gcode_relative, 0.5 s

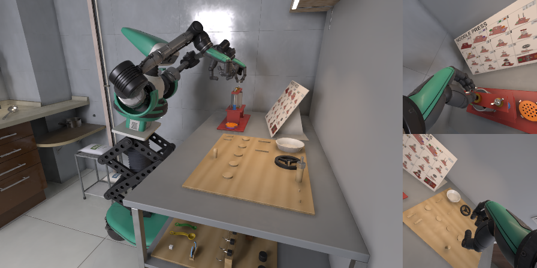R 473 -233 327, 5 0 -100, 100 1 5, 17, tips 17 24 106, 17 70 108, 6 43 74, -10 40 66, -21 39 59. L 556 241 276, 1 0 -100, -92 -40 -1, 8, tips 15 -36 124, 24 -59 125, 6 -58 125, -10 -43 56, -22 -42 51. Base. Camera 516 -1191 447, -13 93 -35, 99 13 0

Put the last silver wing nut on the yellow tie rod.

T1 G91 G1 X0.0 Y0.0 Z0.0 A0.0 B0.0 C0.0 S17.2
T2 G91 G1 X0.0 Y0.0 Z0.0 A0.0 B0.0 C0.0 S0.0
M100 (base) 26.9 33.7 4.5
